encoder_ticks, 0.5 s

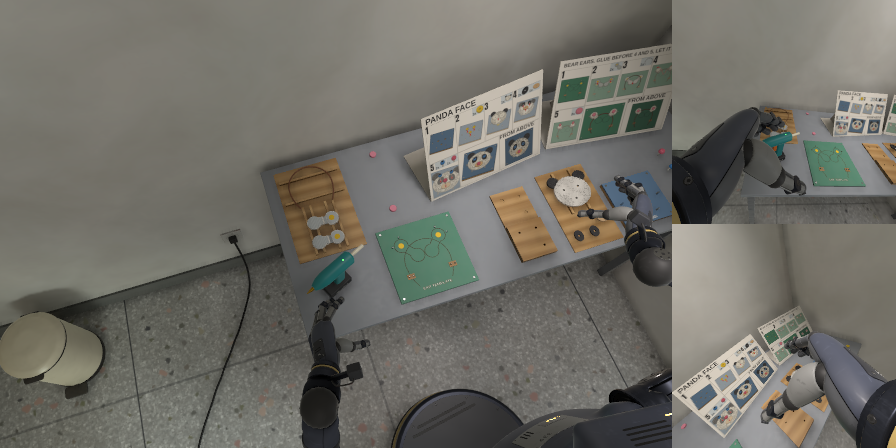R joints -2 114 23 139 -123 85 -30, 475 -364 460, 75 10 -65, 24 -96 13, 96, tips 15 -12 123, 21 106 124, 4 106 125, -13 107 122, -28 104 102. L joints 21 41 15 126 70 -84 50, 486 249 360, 17 -72 -67, -99 -13 -11, 94, tips 15 8 124, 21 -100 125, 4 -102 125, -12 -102 122, -28 -101 104. Torso joints 741. Base. Camera 289 368 1440, 36 -16 -92, -43 -90 -1
2020,3345,2312,3628,644,3013,1707,96,15,-12,123,21,106,124,4,106,125,-13,107,122,-28,104,102,2287,2512,2217,3487,2850,1091,2621,94,15,8,124,21,-100,125,4,-102,125,-12,-102,122,-28,-101,104,741,0,0,2048

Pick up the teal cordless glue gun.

2020,3345,2312,3628,644,3013,1707,96,15,-12,123,21,106,124,4,106,125,-13,107,122,-28,104,102,2409,2475,1883,3470,2423,1088,2693,66,15,-7,125,21,-90,126,4,-93,125,-13,-94,122,-27,-95,107,741,0,0,2048
